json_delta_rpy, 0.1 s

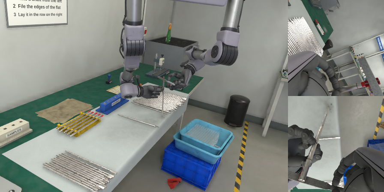R 185 -43 252, -21 98 0, -32 -7 -94, 0, tips 15 36 109, 21 53 110, 5 45 62, -12 43 56, -28 40 51. L 250 -59 184, -37 -92 10, -88 38 30, 0, tips 16 -38 108, 21 -54 110, 5 -45 63, -12 -43 56, -28 -40 51. Base. Camera -940 415 646, 89 -27 -38, -24 -96 11

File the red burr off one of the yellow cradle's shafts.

{"right": {"position": {"x": 6.4, "y": 0.4, "z": 0.5}, "rotation": {"roll": 0.7, "pitch": -1.5, "yaw": -2.0}}}
